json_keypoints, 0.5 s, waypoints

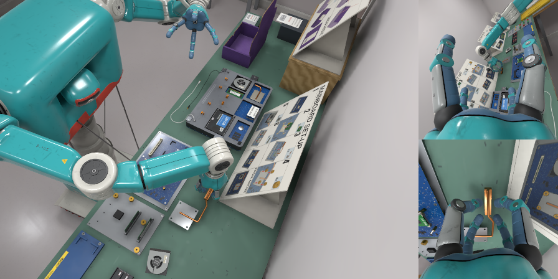R 593 -85 36, 1 0 -100, 64 -77 0, 31, tips 0 -22 123, 22 0 123, 0 22 123, -22 0 123. L 381 231 315, 31 -95 -7, -95 -31 5, 126, tips 0 73 123, 73 0 123, 0 -73 123, -73 0 123. Base. Camera 661 -440 866, -14 53 -84, 92 37 8
{"right": {"points": [592.0, -85.3, 156.2, 576.7, -65.8, 36.1, 609.2, -104.5, 36.3], "thumb": [0.0, -22.1, 123.4], "index": [22.3, 0.0, 123.2], "middle": [0.0, 21.9, 122.9], "ring": [-22.0, 0.0, 122.9]}, "left": {"points": [343.4, 344.8, 323.2, 311.3, 208.1, 318.1, 449.9, 253.8, 311.5], "thumb": [0.0, 72.7, 123.1], "index": [72.8, 0.0, 123.1], "middle": [0.0, -72.8, 123.1], "ring": [-72.8, 0.0, 123.1]}, "base": [0.0, 0.0, 0.000]}

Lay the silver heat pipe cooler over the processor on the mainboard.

{"right": {"points": [590.8, -83.8, 130.0, 575.2, -64.1, 9.9, 608.2, -102.9, 10.0], "index": [22.2, 0.0, 123.2], "middle": [0.0, 22.2, 123.0], "ring": [-22.3, 0.0, 123.0]}, "left": {"points": [343.2, 344.7, 323.2, 311.1, 208.1, 318.1, 449.7, 253.8, 311.6]}}
